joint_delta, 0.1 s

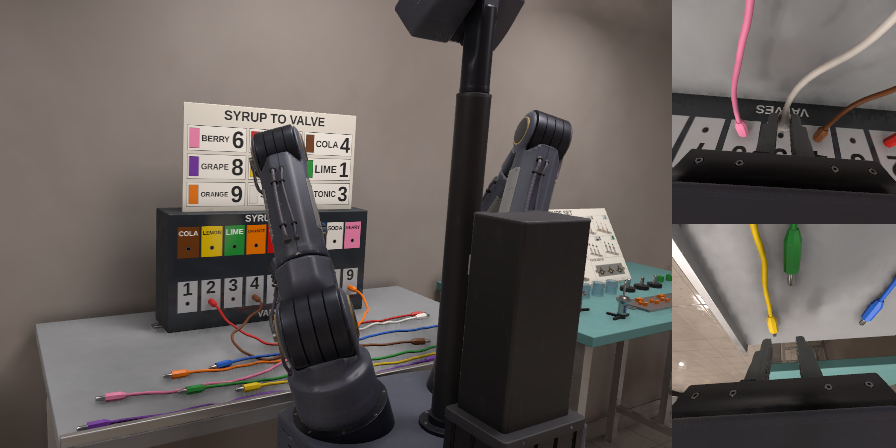R joints 5 7 -21 131 -76 44 122, 288 -456 64, 1 -53 -85, 100 2 0, 29. L joints -28 47 0 90 -58 36 68, 587 1 80, 53 0 -85, 0 100 0, 14. Torso joints 501. Base. Camera -673 622 475, 85 -51 -14, -51 -86 5

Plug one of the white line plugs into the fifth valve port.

R523493481497493483489500 L498508498494499499504486 B500500500
